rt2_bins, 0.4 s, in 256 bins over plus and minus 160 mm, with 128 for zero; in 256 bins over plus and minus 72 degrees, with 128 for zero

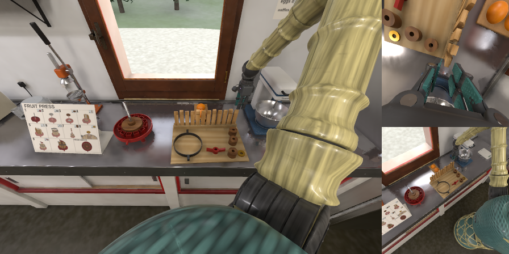R 486 -771 203, 0 0 -100, 80 -60 0, 28. Base. Head -40 45. Camera 113 -55 752, 54 -45 -71, -64 -77 0

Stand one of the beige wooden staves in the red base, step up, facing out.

0 127 126 117 128 128 127 192 128 128 128 128 128
